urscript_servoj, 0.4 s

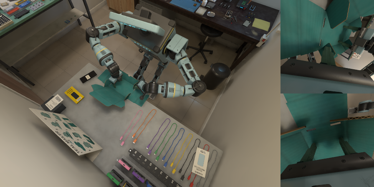R joints 137 14 -109 96 -76 73 -16, 488 -21 865, 0 1 -100, -100 -5 0, 75. L joints 107 64 -78 122 -69 52 -129, 441 144 904, 5 -74 -67, 3 -67 74, 0. Torso joints 340. Base. Camera 840 504 1883, -34 -27 -90, -61 79 -1
servoj([2.3928, 0.2515, -1.8997, 1.6765, -1.3262, 1.2809, -0.2723]) # right
rq_move(80) # right
servoj([1.8704, 1.1247, -1.3657, 2.1376, -1.1967, 0.9011, -2.2481]) # left
rq_move(255) # left
set_torso([0.340])
set_base([0.000, 0.000, 0.0000])

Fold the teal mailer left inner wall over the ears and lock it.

servoj([2.4287, 0.2668, -1.8649, 1.6875, -1.2928, 1.3163, -0.2756]) # right
rq_move(22) # right
servoj([1.8721, 1.1307, -1.3637, 2.1414, -1.1984, 0.9046, -2.2490]) # left
set_base([0.000, 0.000, 0.0001])
